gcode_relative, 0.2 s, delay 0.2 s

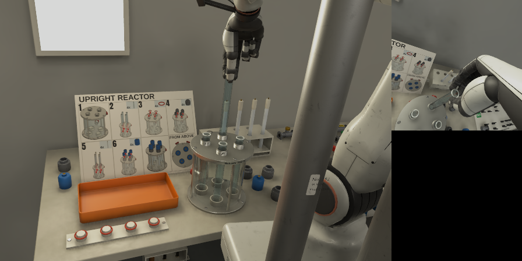R 496 120 400, 0 0 -100, 97 -26 0, 13, tips 21 48 176, 34 84 178, 8 81 177, -14 60 80, -31 59 73. Base. Camera -405 374 642, 89 -16 -42, -15 -99 7

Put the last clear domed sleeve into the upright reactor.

G91 G1 X-0.4 Y-0.1 Z-9.7 A0.0 B0.0 C0.0 S0.2
